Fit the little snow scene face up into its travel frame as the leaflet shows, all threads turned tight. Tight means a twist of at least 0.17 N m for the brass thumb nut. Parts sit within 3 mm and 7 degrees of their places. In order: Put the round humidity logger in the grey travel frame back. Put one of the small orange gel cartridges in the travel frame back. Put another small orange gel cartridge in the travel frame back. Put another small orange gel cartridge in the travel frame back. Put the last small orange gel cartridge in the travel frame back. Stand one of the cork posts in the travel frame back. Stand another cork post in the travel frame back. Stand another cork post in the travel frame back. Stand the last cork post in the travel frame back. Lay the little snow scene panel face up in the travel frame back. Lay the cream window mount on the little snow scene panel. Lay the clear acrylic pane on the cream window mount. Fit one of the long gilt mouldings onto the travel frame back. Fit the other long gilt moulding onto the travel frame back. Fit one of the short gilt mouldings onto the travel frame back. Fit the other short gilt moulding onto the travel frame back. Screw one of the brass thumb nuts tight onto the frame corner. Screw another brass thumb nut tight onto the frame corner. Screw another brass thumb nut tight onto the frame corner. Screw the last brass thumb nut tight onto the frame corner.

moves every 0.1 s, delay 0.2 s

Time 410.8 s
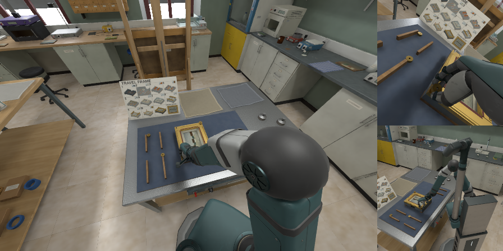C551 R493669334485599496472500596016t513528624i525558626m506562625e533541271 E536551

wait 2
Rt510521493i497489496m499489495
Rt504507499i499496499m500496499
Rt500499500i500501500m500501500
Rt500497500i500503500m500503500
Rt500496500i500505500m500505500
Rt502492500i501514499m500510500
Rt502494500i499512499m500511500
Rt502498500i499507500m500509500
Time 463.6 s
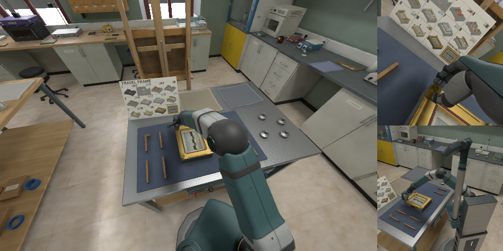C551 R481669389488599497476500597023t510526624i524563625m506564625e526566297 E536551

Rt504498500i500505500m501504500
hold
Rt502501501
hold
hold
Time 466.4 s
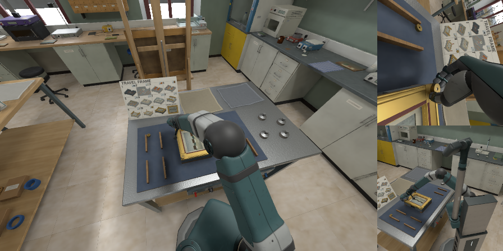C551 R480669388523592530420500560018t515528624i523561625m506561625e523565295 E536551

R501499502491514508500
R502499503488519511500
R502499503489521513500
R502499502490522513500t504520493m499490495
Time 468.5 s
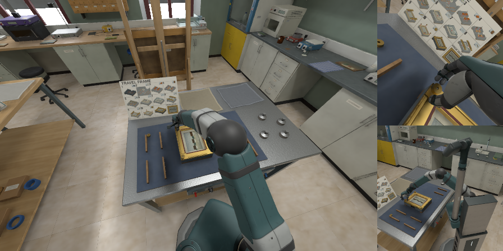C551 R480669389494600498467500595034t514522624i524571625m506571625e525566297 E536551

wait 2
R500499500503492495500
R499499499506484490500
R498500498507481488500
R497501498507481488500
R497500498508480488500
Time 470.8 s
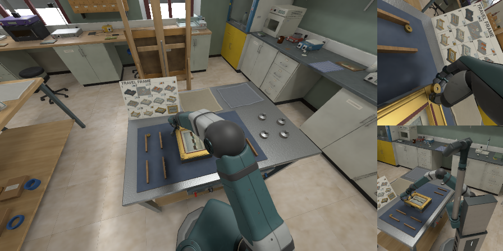C551 R480669388518597518431500572020t515526624i524561626m507562625e524566296 E536551

R500499500499501500500t502522494i498489496m499490496
R501499501496507504500t501517495i498491497m499492497
R502499502493513508500
R502499502492518511500
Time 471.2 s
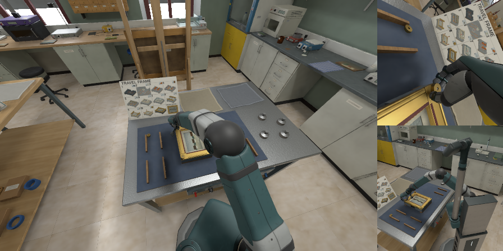C551 R480669388515598513436500577017t514529624i524560625m506561625e524566296 E536551

R503499502492521513500t503517495m500491496
R503499502493522514500t505520493i498490496m500490495
R504499501494521514500t506523492i498489496m500488495
R504499501495519513500t508524492m500488495
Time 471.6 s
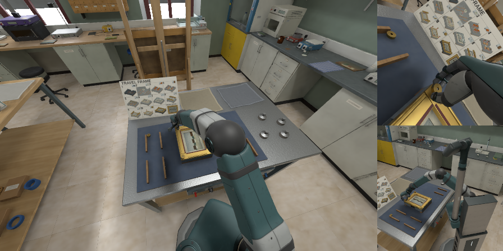C551 R480669388500600500458500591016t511529624i524559625m506562625e525566297 E536551

R504500501496517512500m499487494
R503500500498510507500t511523492
hold
R501500500500501501500
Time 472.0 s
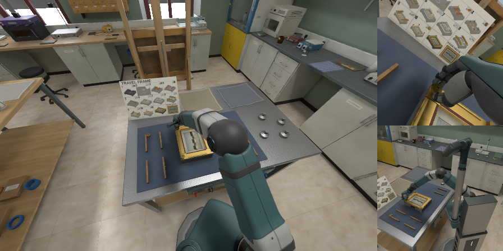C551 R480669388484599497480500598015t509530623i525559625m506562625e526566297 E536551

Rt513523492i497489495
hold
hold
hold
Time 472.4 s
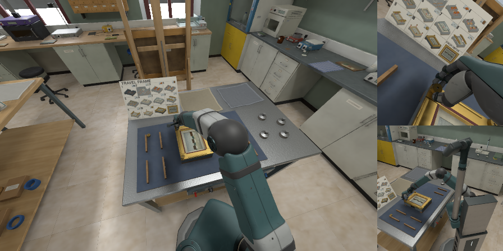C551 R480669388484599497481500598015t510530623i525559625m506562625e526566297 E536551

Rt513524492
hold
hold
hold
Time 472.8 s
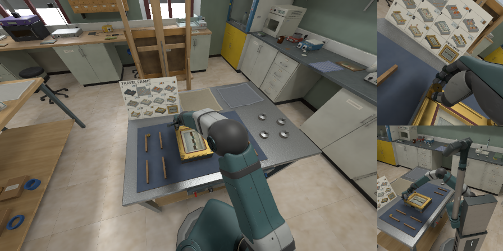C551 R480669388484599497481500598016t515529624i524559624m506562624e526566297 E536551

hold
R501499500
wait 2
Rt505518494i498491497m500490496
Rt502506498i499497499m500497499
Rt500499500i500501500m500501500
Rt500497500i500503500m500503500
Rt500496500i500505500m500505500
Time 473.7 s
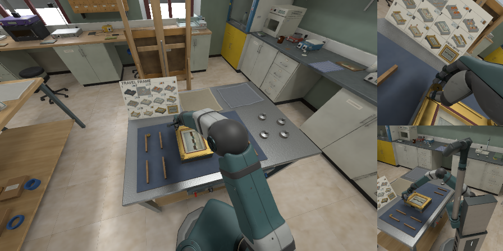C551 R480669388484599497481500598017t516529624i524560625m506562625e526566297 E536551

Rt500493500i500511500m500508500
Rt500496500
Ri499505500
Rm501501501
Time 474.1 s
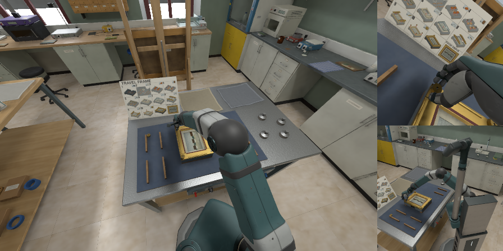C551 R480669389484599497481500598030t516524624i525568625m506569625e526566297 E536551

Rt499498501
hold
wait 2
R499501499503491494500t499497501
R498501499506482488500
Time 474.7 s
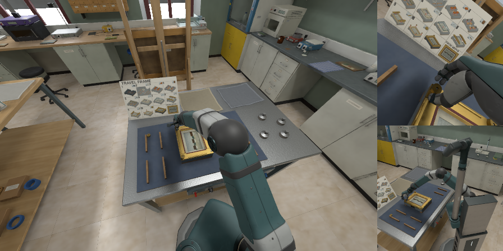C551 R480669389484599497481500598033t515523624i524571625m507571626e526566297 E536551

R498501498508478486500
R499501498508478486500
R499500498508479486500t499499500
R498501498508479486500
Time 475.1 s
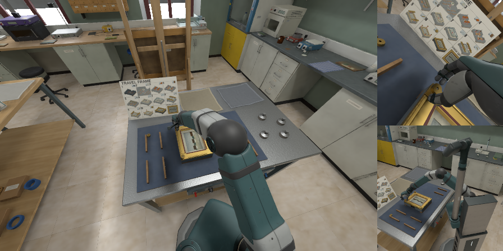C551 R480669388503600505453496588035t515522625i524571625m507571626e525566297 E536551

R498501498509478486500t499500499
R498501498508480487500
R498501499505488492500
Rt500505500i500497501m500494500
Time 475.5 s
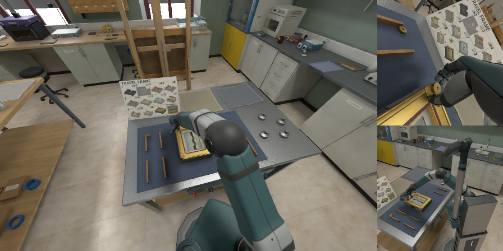C551 R480669388518597519431498572035t515522625i524571625m507571626e524565296 E536551

Rt501505500
R500499500500500500500t501505500i500496500m500494499
Rt500504500i500494500m500494500
R500500500t500504500i500494500m500495500
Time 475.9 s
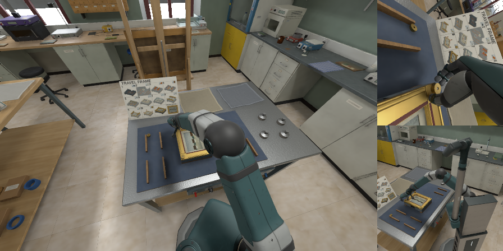C551 R480669388521595523426500567026t515526624i524568626m507566625e524565296 E536551

Rt500499500i500494500m500495500
Ri500494500m500500499
Rt500502499i500498499m500498499
Rt501514497i499495498m499494498
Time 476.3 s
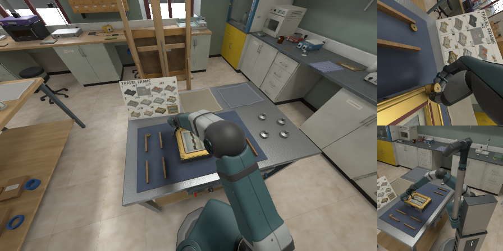C551 R480669388521595523426500567021t515526625i524562626m507562626e524565296 E536551

Rt502523493i498491496m499490496
R501500500499501501500t502521494i498490496
R501499501496507504500i498489496
R502499502492514508500t503521494i498488496m500490496
R503499503490519511500t503523492i498487495m500489495
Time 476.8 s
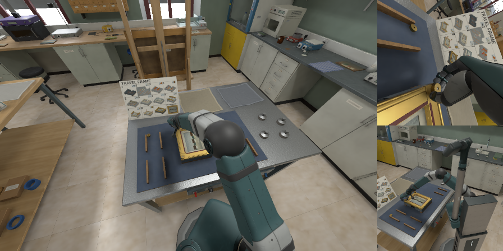C551 R480669388519596520429500570018t514528624i524562626m506561625e524566296 E536551

R503499502490521513500t505526491i498486495m499488495
R503499502492522514500t506527490i497485495m499487494
R503499501493522514500i498488496
R504499501494521513500t509527490
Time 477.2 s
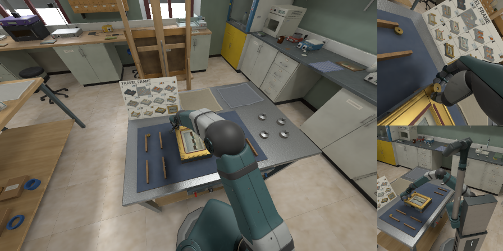C551 R480669388507600504449500586016t511529624i524560625m506561625e525567297 E536551

R504500501496518512500
R503500501498511507500
hold
Rt512526491m498485494
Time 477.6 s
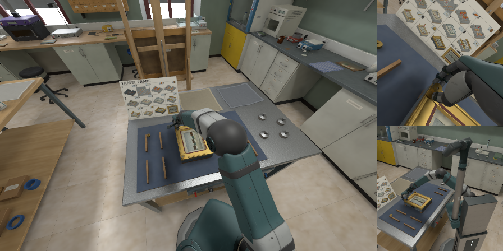C551 R480669389488599497475500597016t510530623i525559625m507562625e526566297 E536551

hold
hold
R501500500t513527490i497488495
hold
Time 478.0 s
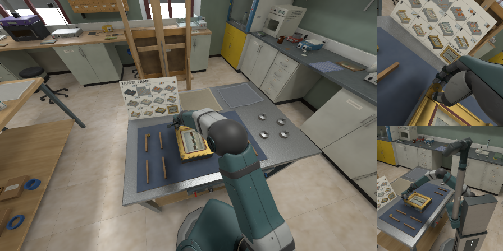C551 R480669389488599497475500597016t511530624i525559625m505562626e526566297 E536551

hold
hold
hold
Rt514527490
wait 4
Rt505520493i497491496m501489495
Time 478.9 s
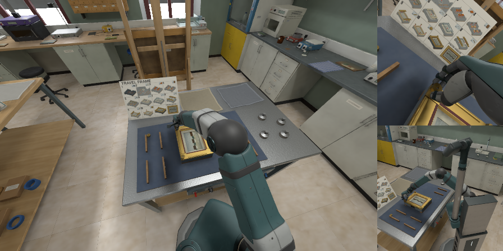C551 R480669389488599497475500597016t518530624i525559625m505562626e526566297 E536551

Rt501507498i499497499m500496498
Rt496498500i500501500m500501500
Rt496496500i501503500m499504500
Rt497494500i500505500m499505500
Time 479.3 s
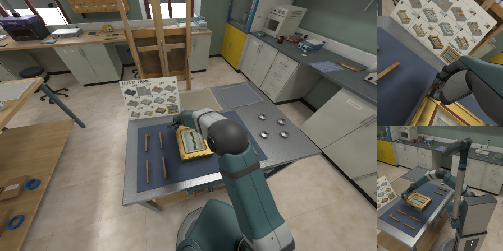C551 R480669389488599497475500597017t521530624i524560625m505562625e526566297 E536551

Rt496491500i500511500m500510500
Rt497494500m501507500
Rt497496500i499506500m502504500
Rt497497501i499501500
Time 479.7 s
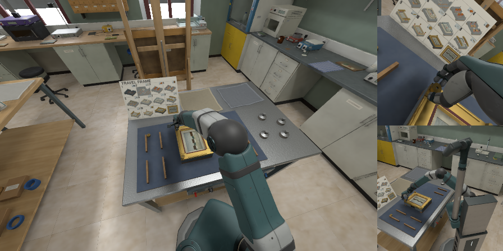C551 R481669389488599497476500597032t517524624i525570625m505571625e526566297 E536551

Rt497497501
R500500499500500500500t497496501
hold
hold
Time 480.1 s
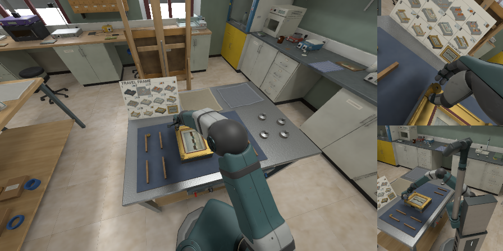C551 R481669389488599497476500597035t514521624i524571625m506572625e526566297 E536551

hold
Rt501500500
R500500500502495497500t501501500
R498500499506486491500t502502500
R497500498508480487500
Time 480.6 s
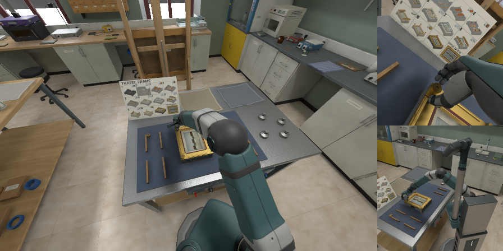C551 R481669389492600499470499595036t514521625i524571625m506572625e526566297 E536551

R498500498509478486500
R498501498510478486500
R498501498510477485500
R498502498510477485500
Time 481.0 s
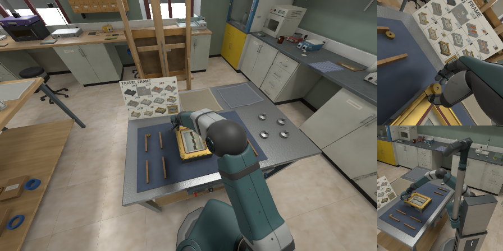C551 R480669388511599513440496580034t516523625i524571625m506572625e525565297 E536551

R498502498511478485500t499500500
R498501498508483489500t499500500
R499501499504492495500
R500500500501498499500t499505500i500496501m500495500
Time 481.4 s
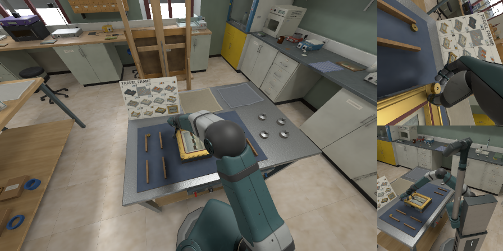C551 R480669388523593529421500561034t516522625i524571625m506572625e524565296 E536551

Rt500505500
R500500500t500505500i500495500m500495500
Rt500505500i500493500m500495500
Rt500500499i500493500m500495500
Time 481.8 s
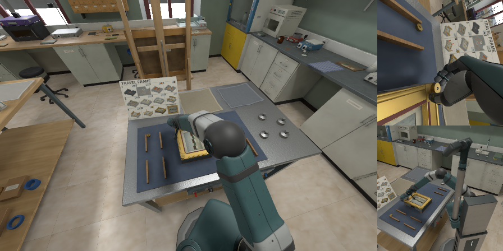C551 R480669388523592530420500560025t515527625i524566626m506566625e523565295 E536551

Rt500500499i500494500m500495500
Ri500498500m500494500
Ri500499499m500494500
Rt501510498i499493498m500496498
Rt502520495i498488496m500492495
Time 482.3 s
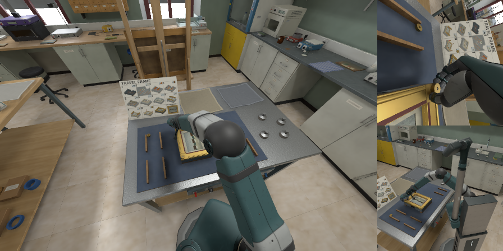C551 R480669388523592530420500560018t515528624i524561626m507560625e523565295 E536551

Rt503528491i497484495m499488493
Rt502523493i498486495m499490495
R501499500497504502500
R502499502493511506500t503523492
R502499503490517510500t504524491i497486495m500488494
R503499503489520512500t505526491
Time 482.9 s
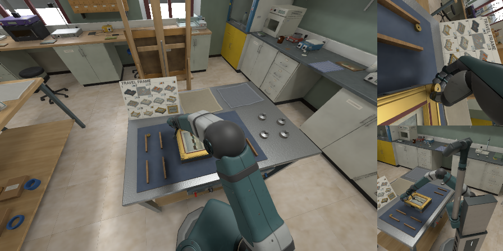C551 R480669388521595524425500566017t514528624i525560626m506561625e524565296 E536551

R503499503489522513500
R504499503491522513500
R505499502493521513500t510526490m499487494
R505499502494520512500
